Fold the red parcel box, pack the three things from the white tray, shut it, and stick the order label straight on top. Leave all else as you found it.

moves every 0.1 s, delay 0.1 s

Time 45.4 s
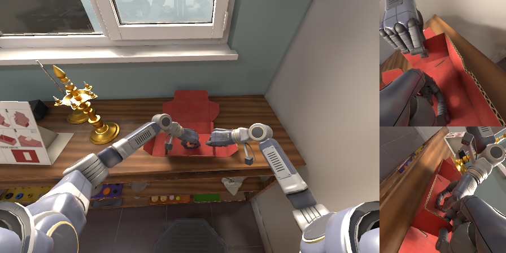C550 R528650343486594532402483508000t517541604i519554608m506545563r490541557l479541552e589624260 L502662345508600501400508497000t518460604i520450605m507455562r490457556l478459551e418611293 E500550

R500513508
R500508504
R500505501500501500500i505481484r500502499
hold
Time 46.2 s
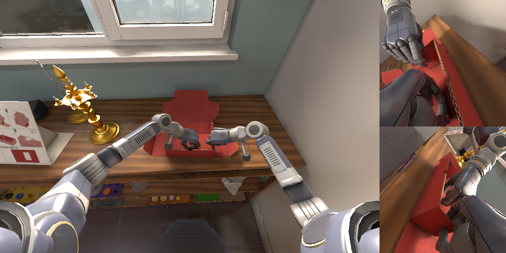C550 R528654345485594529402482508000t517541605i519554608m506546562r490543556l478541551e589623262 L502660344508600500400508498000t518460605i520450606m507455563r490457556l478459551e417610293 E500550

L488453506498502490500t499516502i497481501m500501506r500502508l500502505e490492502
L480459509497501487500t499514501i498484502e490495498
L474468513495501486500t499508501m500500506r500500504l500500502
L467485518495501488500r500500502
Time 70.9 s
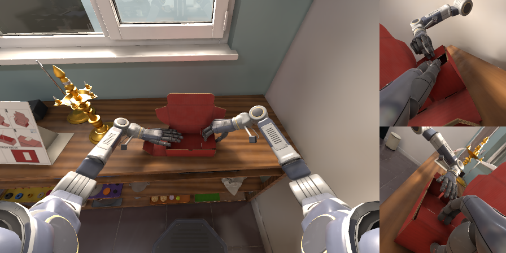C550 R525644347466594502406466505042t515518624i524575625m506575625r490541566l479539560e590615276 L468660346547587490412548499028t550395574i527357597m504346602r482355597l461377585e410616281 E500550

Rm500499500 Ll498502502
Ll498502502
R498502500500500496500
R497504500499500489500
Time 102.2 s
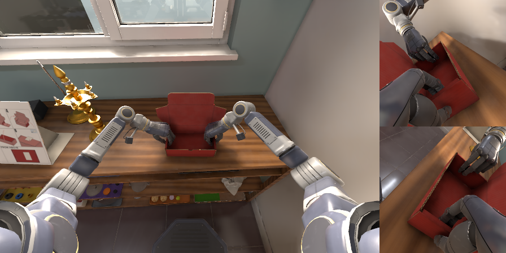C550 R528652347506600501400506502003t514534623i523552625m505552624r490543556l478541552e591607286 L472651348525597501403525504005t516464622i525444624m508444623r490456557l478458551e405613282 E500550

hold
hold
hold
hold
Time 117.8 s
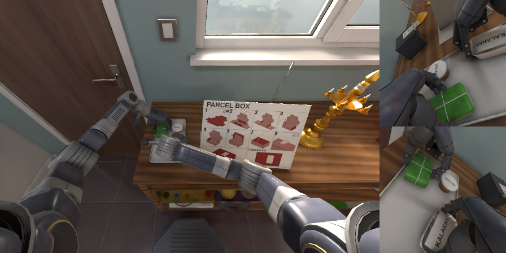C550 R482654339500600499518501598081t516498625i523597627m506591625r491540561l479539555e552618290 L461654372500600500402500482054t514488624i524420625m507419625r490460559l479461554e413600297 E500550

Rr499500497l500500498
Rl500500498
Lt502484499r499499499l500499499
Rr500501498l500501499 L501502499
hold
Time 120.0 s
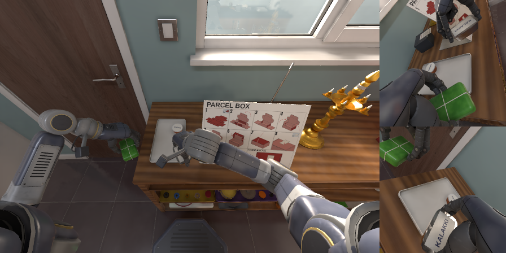C550 R492625315500600500450500586081t515498625i523597627m506590625r490543556l478541551e571617288 L434624319500600501416501445053t516488625i523420626m507419625r490458556l478458551e389611244 E500550

R509495479500482500500 L477495451499490500500e515511449
R509495479500482500500t498511501i500496500m500490499l500501500 L483496462499493500500e514508462
R510495478500482500500 L493498482499497500500
R508497484500487500500 Lt500484498r500499499
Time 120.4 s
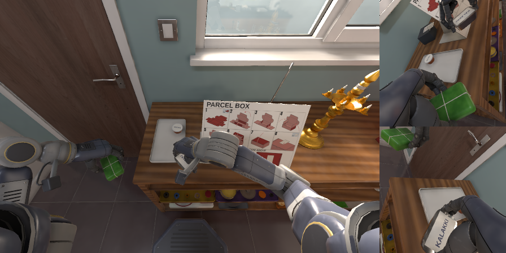C550 R495623307500600501430500571080t514498625i523595627m506590625r490543556l478542551e576618285 L427622304500600501423501436053t516488625i523420626m507419625r490458556l478458551e394615229 E500550

R504499493499494500500t500511501i500499500 L500500501
hold
hold
hold
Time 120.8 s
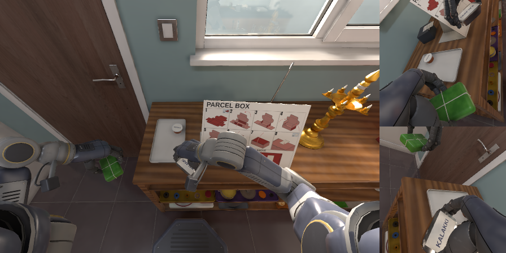C550 R497623304500600500424500565079t514498625i523594627m506590625r490543556l478542551e579618282 L426623304500600500423500436053t515488625i523420626m507419625r490457556l478458551e394615228 E500550

hold
hold
B500498500
B500494500
R501499499t501510502m500490500 B500489500
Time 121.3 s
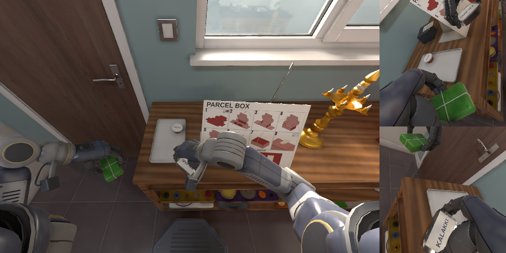C550 R497623304500600500424500565079t514498625i523594627m506590625r490543556l478542551e580618282 L426623304500600500423500436053t515488625i523420626m507419625r490457555l478458551e395615228 E500550

Re502498502 B500485499
B500481499
B499477499
B499473499
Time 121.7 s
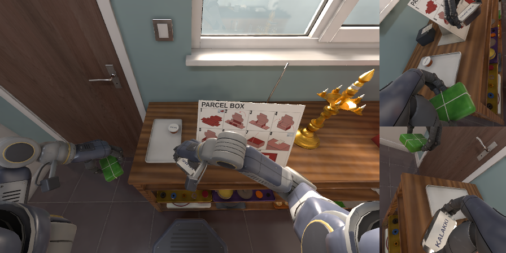C550 R497623304500600500424500565080t515498625i523594627m506590626r490543556l478542551e580618282 L427623304500600500423500436053t515488625i523420626m507419625r490457555l478458551e394615228 E500550

B500469499
B500465499
B499461499
B499457499
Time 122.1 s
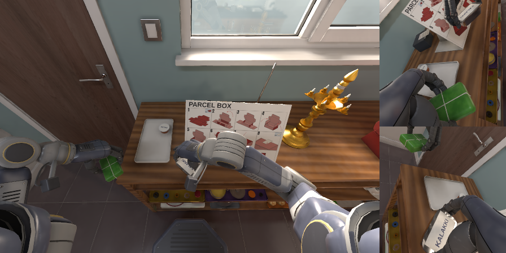C550 R497622304500600500424500565080t515498625i523595627m506590626r490543556l478542551e580618282 L427623304500600500423500436053t515488625i523420626m507419625r490457555l478458551e395615228 E500550

B500454499
B500451499
L501499499 B499448498
B499445498
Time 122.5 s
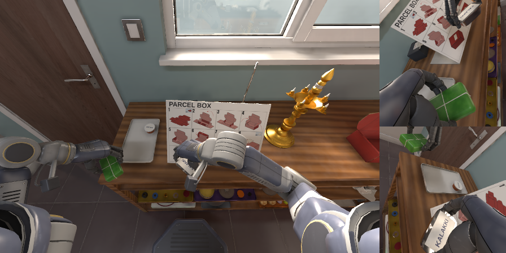C550 R497622304500600500424500565080t515498625i523595627m506590626r490543556l478542551e580618282 L426623304500600500423500436053t515488625i523420626m507419625r490457555l478458551e394615228 E500550

B499442498
B499439499
B499437498
Rt499510501 B499435498
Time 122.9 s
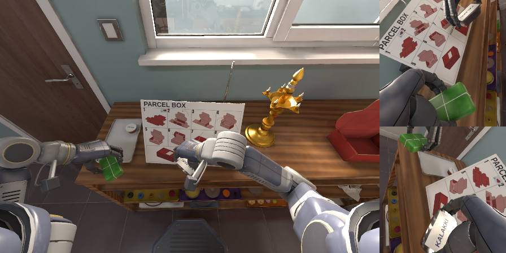C550 R497622304500600500424500565080t515498625i523595627m506590626r490543556l478542551e583618282 L426623304500600500423500436053t515488625i523420626m507419625r490457555l478458551e398615228 E500550

B499433498
B499431498
B499430498
B499429498
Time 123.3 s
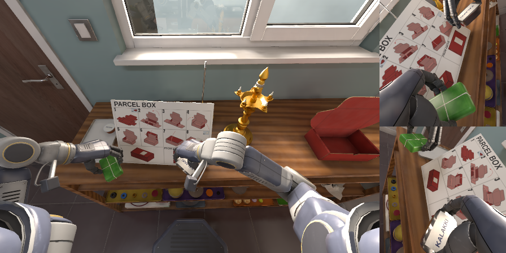C550 R497623304500600500424500565080t515498625i523595627m506590626r490543556l478542551e579618282 L426623304500600500423500436053t515488625i523420626m507419625r490457555l478458551e394615228 E500550

B499428498
Lt499485498i500507499 B499427498
B499426498
B499426498
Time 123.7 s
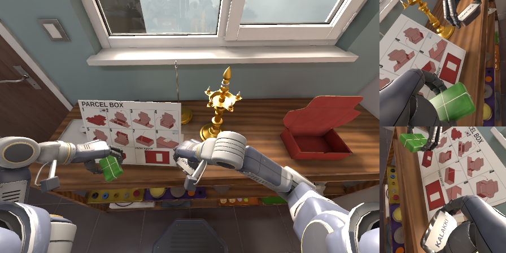C550 R496623304500600500424500565080t515498625i523595627m506590626r490543556l478542551e583618282 L426623304500600500423500436053t514488625i524420625m507419625r490457555l478458551e398615228 E500550

B499427498
B499427497
B499427497
Lt502484498 B499428498
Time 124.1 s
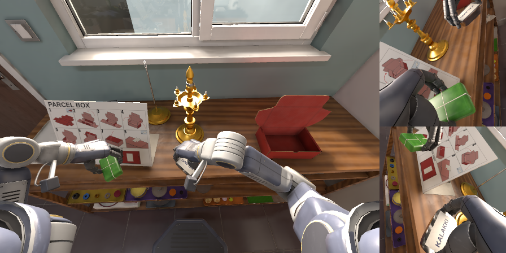C550 R496623304500600500424500565080t515498625i523595627m506590626r490543556l478542551e579618283 L426623304500600500423500436053t514488624i524420625m507419625r490457555l478458551e394615228 E500550

B499430498
B499431498
B499432498
B499434498
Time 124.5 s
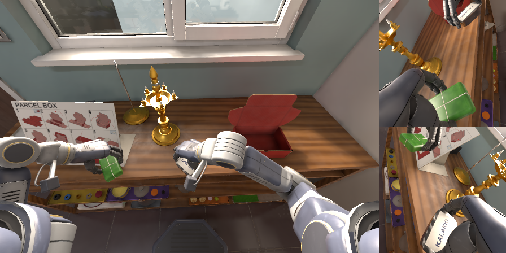C550 R496623304500600500424500565080t515498625i523595627m506590626r490543556l478542551e579618283 L426622304500600500423500436053t515488624i524420625m507419625r490457555l478458551e394615228 E500550

B499436498
B499438498
B499440499
B499443499
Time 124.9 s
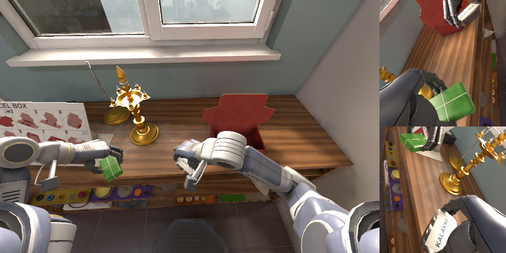C550 R496623304500600500424500565080t515498625i523595627m506590626r490543556l478542551e582618282 L426622304500600500423500436053t515488624i524420625m507419625r490457555l478458551e397615228 E500550

B500446498
B500449498
B499453499
B499456499
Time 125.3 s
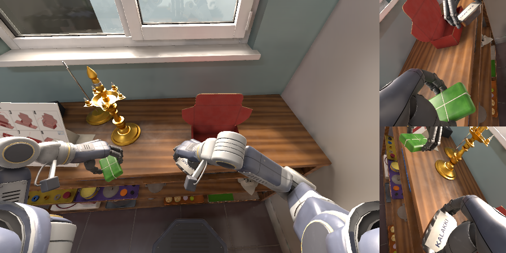C550 R496623304500600500424500565080t515498625i523595627m506590626r490543556l478542551e581618282 L426622304500600500423500436053t515488624i524420625m507419625r490457555l478458551e396615228 E500550

B499459499
B499463499
B500467499
B500471499
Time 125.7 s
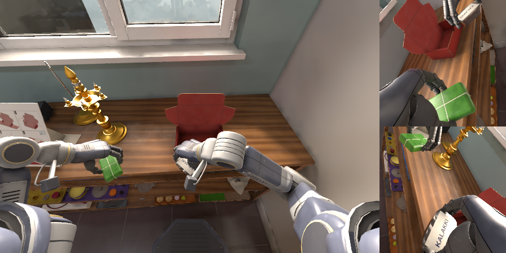C550 R496622304500600500424500565080t515498625i523595627m506590626r490543556l478542551e579618283 L426622304500600500423500436053t515488624i524420625m507419625r490457555l478458551e393615228 E500550

B500475499
B500479499
B500483500
B500487500
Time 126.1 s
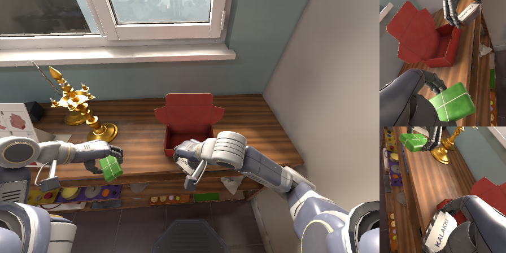C550 R496623304500600500424500565080t515498625i523595627m506590626r490543556l478542551e579618282 L426622304500600500423500436053t515488624i524420625m507419625r490457555l478458551e393615228 E500550

B500491500
hold
hold
hold
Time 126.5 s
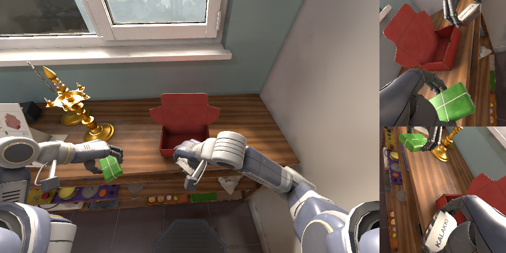C550 R496623304500600500424500565080t515498625i523595627m506590626r490543556l478542551e578618283 L426622304500600500423500436053t515488624i524420625m507419625r490457555l478458551e393615228 E500550

hold
hold
Lt502484498
hold
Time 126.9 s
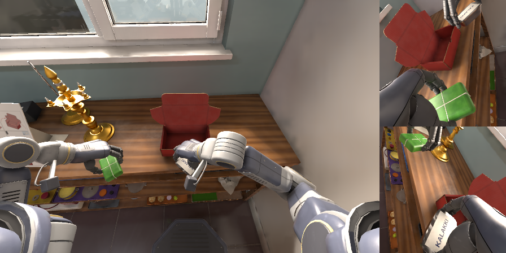C550 R496623304500600500424500565080t515498625i523595627m506590626r490543556l478542551e579618283 L426623304500600500423500436053t515488624i524420625m507419625r490457555l478458551e394615228 E500550

hold
R500500501500499500500
R496502513500493500500
R492504527500486500500i500498501
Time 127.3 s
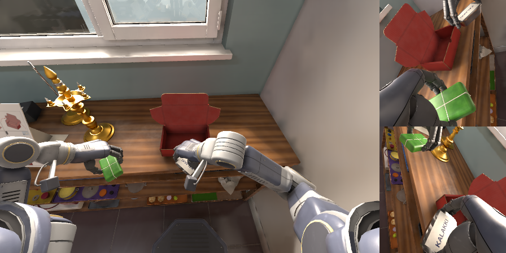C550 R496623304500600500423500564080t515498625i523595627m506590626r490543556l478542551e579617283 L426623304500600500423500436053t516488625i524420625m507419625r490457555l478458551e394615228 E500550

R490504533500483500500
R489504533500482501500
R489505532501482501500i500496500
R490505532501483501500
